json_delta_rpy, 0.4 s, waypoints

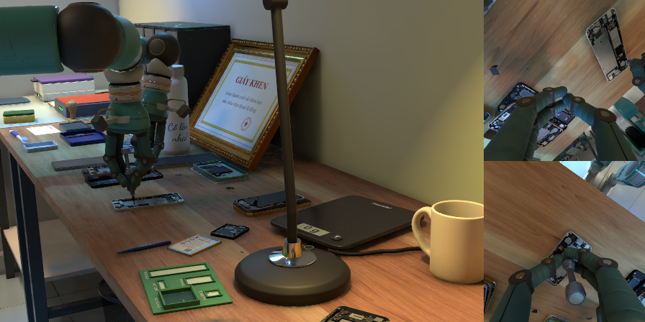R 514 -89 59, 0 0 -100, -55 84 -1, 3, tips 0 -9 145, 12 9 146, -12 13 145. L 580 46 55, -29 -12 -95, -70 -65 29, 0, tips 0 6 145, 12 -4 146, -12 -3 146. Base. Camera 172 -1256 391, 43 87 -25, 90 -45 -2

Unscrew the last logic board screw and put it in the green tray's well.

{"right": {"position": {"x": 2.9, "y": -1.3, "z": -2.0}, "rotation": {"roll": 0.3, "pitch": 0.2, "yaw": 40.3}, "grip": 0.00, "thumb": {"thumb_x": 0.0, "thumb_y": 19.8, "thumb_z": -10.9}, "index": {"index_x": 0.0, "index_y": -10.6, "index_z": -4.3}, "middle": {"middle_x": 0.0, "middle_y": -22.0, "middle_z": -10.0}}, "left": {"position": {"x": 0.2, "y": 0.0, "z": -0.1}, "thumb": {"thumb_x": 0.0, "thumb_y": -1.8, "thumb_z": -0.7}, "index": {"index_x": 0.0, "index_y": 1.5, "index_z": -0.8}, "middle": {"middle_x": 0.0, "middle_y": 1.5, "middle_z": -0.5}}, "base": {"forward": 0.2, "left": 0.0, "turn_left": 0.0}}
